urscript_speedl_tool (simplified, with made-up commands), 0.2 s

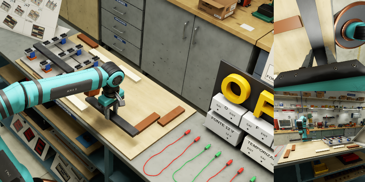R -51 1173 1172, 0 100 0, -70 0 -71, 37. Camera 2119, 3 66 75, 100 -5 0

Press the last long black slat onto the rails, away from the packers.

speedl(in_tool([-0.200, -0.068, -0.098, 0.00, 0.00, 0.00]), a=5)
rq_move(192)
